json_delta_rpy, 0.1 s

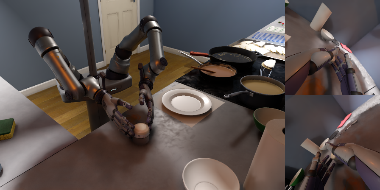R 696 -25 72, 46 86 -20, 85 -50 -16, 40, tips 75 97 95, 32 148 117, 6 159 123, -21 148 118. L 679 -52 71, 20 -94 -28, -95 -26 16, 41, tips 76 -96 95, 32 -148 117, 6 -159 123, -21 -149 118. Camera 1311 -328 564, -76 40 -52, 47 88 0

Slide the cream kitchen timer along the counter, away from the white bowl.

{"right": {"grip": 0.25}, "left": {"grip": 0.24}}
